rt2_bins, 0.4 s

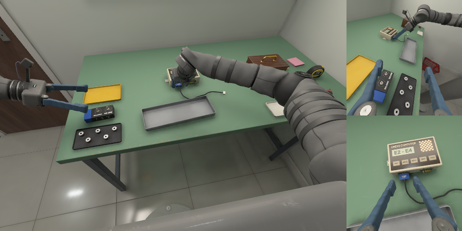R 697 -151 58, 51 0 -86, 3 -100 1, 53. L 546 247 178, 12 -88 -45, -96 -22 17, 124. Camera 93 -13 599, 59 -10 -80, -17 -99 0

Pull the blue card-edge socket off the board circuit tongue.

0 139 128 111 128 128 128 147 128 128 128 128 128 128 0
